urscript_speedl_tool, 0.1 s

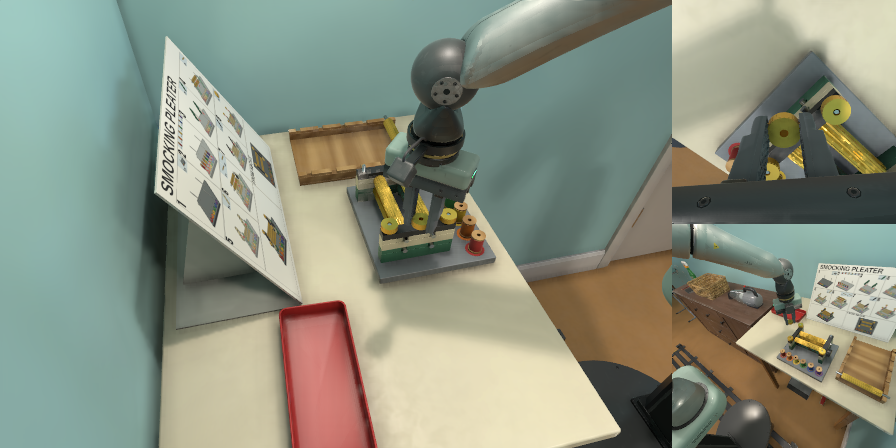R 117 479 486, -1 100 0, -87 -1 49, 23. Camera 612, -1 71 71, 100 1 0

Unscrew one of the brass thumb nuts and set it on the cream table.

speedl(in_tool([0.072, -0.145, 0.166, 0.05, -0.02, 1.96]), a=5)
rq_move(255)
